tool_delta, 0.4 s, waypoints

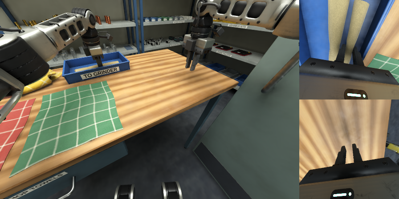R 190 205 445, 0 100 0, 45 0 -89, 21. L -262 241 509, -6 99 10, 50 12 -86, 22. Base. Head -3 43. Camera 1121, 0 68 73, 100 0 0

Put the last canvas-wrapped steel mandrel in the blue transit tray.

R500500500 L500501503500500500490 B500500500 E501500
